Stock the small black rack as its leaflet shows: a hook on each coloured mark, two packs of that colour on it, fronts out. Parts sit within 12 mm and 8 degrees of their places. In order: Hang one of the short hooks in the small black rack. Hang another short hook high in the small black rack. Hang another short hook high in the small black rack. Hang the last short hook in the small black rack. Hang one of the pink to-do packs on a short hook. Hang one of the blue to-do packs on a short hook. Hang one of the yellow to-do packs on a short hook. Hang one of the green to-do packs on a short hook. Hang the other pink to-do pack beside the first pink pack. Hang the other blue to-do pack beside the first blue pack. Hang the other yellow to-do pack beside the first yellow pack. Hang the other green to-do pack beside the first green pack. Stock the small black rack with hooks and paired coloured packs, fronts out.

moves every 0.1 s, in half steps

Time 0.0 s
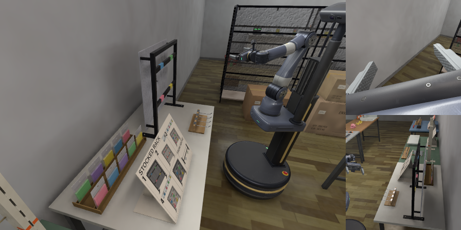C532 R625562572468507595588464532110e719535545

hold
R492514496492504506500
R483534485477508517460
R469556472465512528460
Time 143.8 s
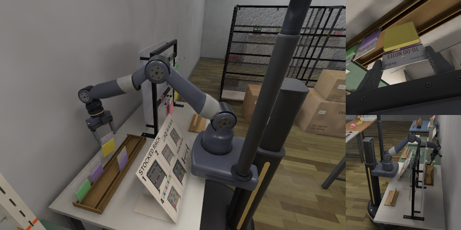C532 R425635413521597486550501587081e495545418

R578398517503560519500
R589406527500556516500
R595414534499554511500
R601426547499554508500
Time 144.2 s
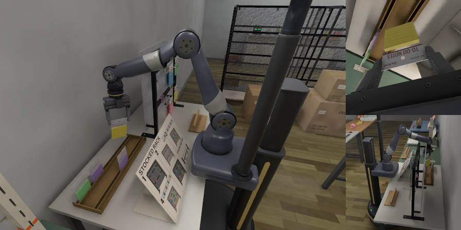C532 R445612419498599483584511552081e523522420

R605440558499554508500
R606454565500552506500
R605464570498552504500
R599476573498550501500
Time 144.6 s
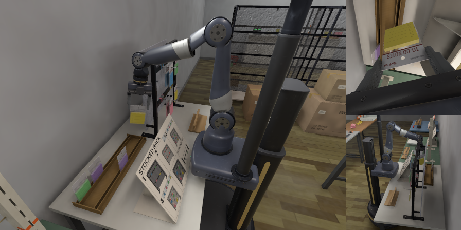C532 R467602432486598485598516515081e551513420

R595484574499548498500
R592494576497548497500
R596500581497550497500
R599506584495552494500
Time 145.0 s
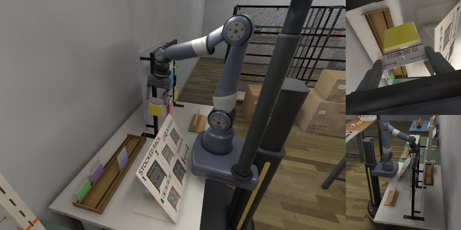C532 R485600446481598488597516482081e566512415

R599510584493554492500
R598516587489556491500
R600522588485558492500
R596526594481560493500
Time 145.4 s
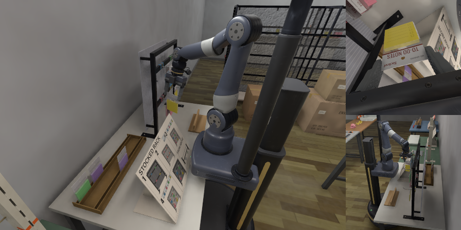C532 R509603467481597488578508439081e567512413

R591530596476558494500
R583534600473556497500
R576538604473554499500
R565542610473552502500
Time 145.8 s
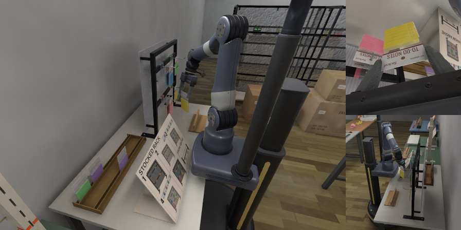C532 R526610487476595479546492411081e561513430

R557546615473550505500
R545550620475546505500
R533550622480542507500
R522550624481540508500
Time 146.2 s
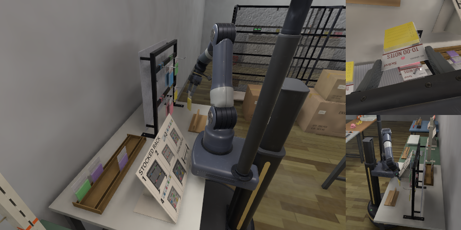C532 R536620513463589473513476404081e562523458

R512546627482538507500
R500536632485536505500
R490526627488532505500
R485514602493526504500
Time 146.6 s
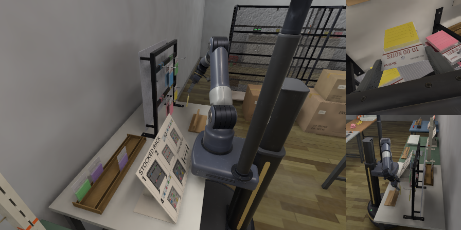C532 R537627537454584473491466407081e565539481

R485504574496520501500
R489498539
hold
hold
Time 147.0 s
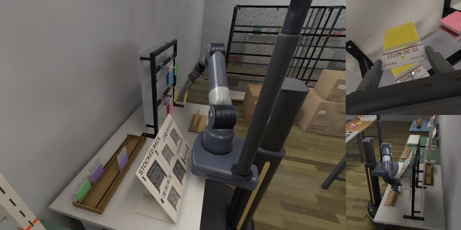C532 R534628550450583476481463409081e564546487

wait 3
R499500496
hold
hold
R499498498
hold
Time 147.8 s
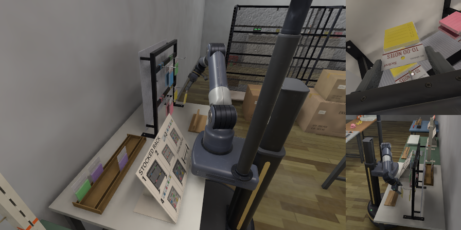C532 R534628550450583476481463409081e564546486

hold
R497486500495502485500
R494472500492502470500
R493466498493500464500
